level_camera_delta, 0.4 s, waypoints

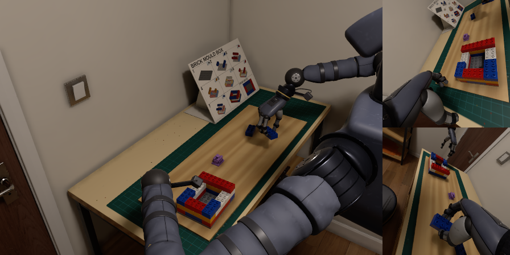R 277 743 1094, 1 100 0, -91 1 -41, 26, tips 15 26 124, 23 66 125, 7 67 125, -10 40 60, -21 39 54. L -105 746 706, 0 100 0, 13 0 -99, 76, tips 15 -1 124, 24 -92 126, 6 -92 125, -10 -40 66, -22 -39 60. Camera 852, -2 55 84, 100 4 0

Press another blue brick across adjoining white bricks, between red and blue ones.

R440500410500535500486t503530488i498483495m499486495r500501497l500501498 L500500500500501500499t500500500i500500500m501500500r500500500l500500499
